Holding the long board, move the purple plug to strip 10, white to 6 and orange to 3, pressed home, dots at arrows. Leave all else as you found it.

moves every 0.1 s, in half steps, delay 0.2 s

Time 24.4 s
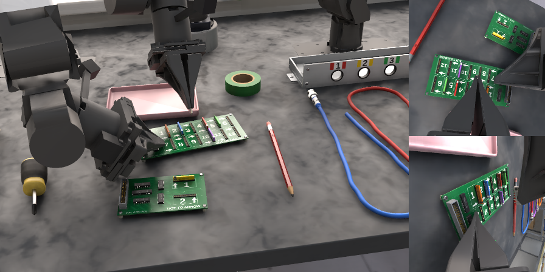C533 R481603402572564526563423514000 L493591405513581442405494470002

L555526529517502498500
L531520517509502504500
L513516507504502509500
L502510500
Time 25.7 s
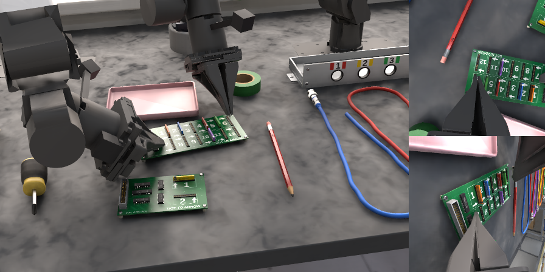C533 R481603402572564526563423514000 L507599413517587453404503471002

L506506493498502502500
L497498495
L495494497498500502500
hold
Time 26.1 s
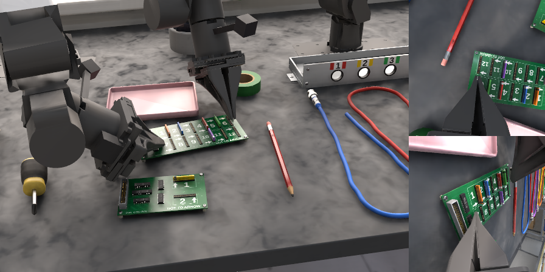C533 R481603402572564526563423514000 L508600412517587453404503471002

hold
L496500501503500503500
L495504503505500505500
L496502501503500503500
L498498500500500502500
L498496498
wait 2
L502508500500500498500
L506518501503500495500
L505522503504500493500
L507524504
hold
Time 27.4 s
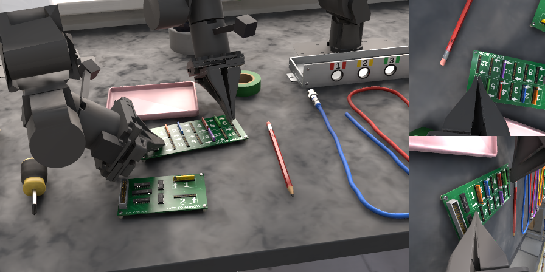C533 R481603402572564526563423514000 L508600412516587453404502472002

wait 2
L515542524516500491500
L523568544531500489500
L537600572547500484500
L552628596564500480500
L561642612573500477500
L568650624579498477500
L568652626
L561644618574498480500
L538600578550500487500
L511552533524500495500
L499516506504500499500
L491486486491498504500
hold
